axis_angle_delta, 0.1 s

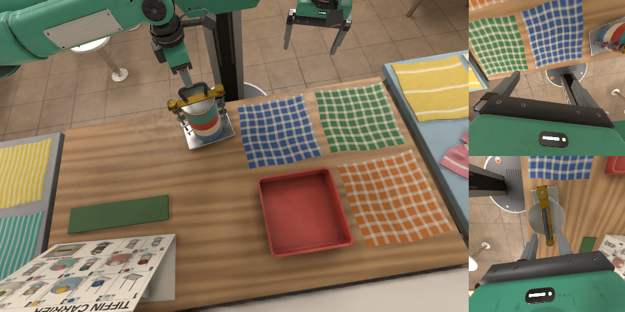R 391 -129 312, -1 0 -100, 98 21 -1, 38. L 376 207 331, 0 -1 -100, -36 -93 1, 110. Base. Camera 816 -29 763, -36 -1 -93, 14 99 -6

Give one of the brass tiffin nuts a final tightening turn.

right position: -0.2 1.3 0.0; rotation: 0.00 0.01 1.00 9.5
left position: 0.0 0.0 0.0
base: 0.0 0.0 0.0
